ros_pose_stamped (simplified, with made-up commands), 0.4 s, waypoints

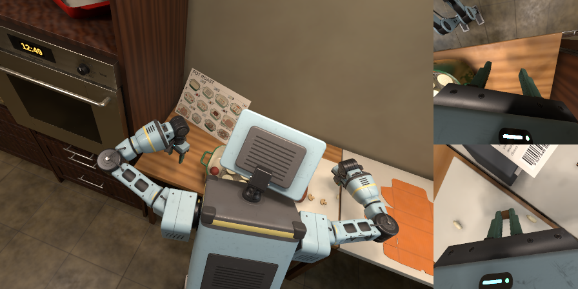R 482 -567 927, 19 -29 -94, -82 -57 0, 15. L 380 328 1031, -6 4 -100, 56 83 0, 60. Base. Camera -362 202 2081, 63 -5 -77, 11 -98 15
right_pose: {position: {x: 0.4820, y: -0.5669, z: 0.9273}, orientation: {x: 0.873, y: -0.456, z: 0.155, w: 0.083}}
right_gripper: {position: 0.0154}
left_pose: {position: {x: 0.3802, y: 0.3284, z: 1.0308}, orientation: {x: -0.291, y: -0.956, z: -0.010, w: 0.035}}
left_gripper: {position: 0.0599}
base: {forward: 0.0000, left: 0.0000, turn_left: 0.000}

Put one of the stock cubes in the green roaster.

right_pose: {position: {x: 0.4733, y: -0.4289, z: 0.9933}, orientation: {x: 0.918, y: -0.346, z: 0.159, w: 0.111}}
right_gripper: {position: 0.0136}
left_pose: {position: {x: 0.3801, y: 0.3287, z: 1.0307}, orientation: {x: -0.291, y: -0.956, z: -0.009, w: 0.035}}
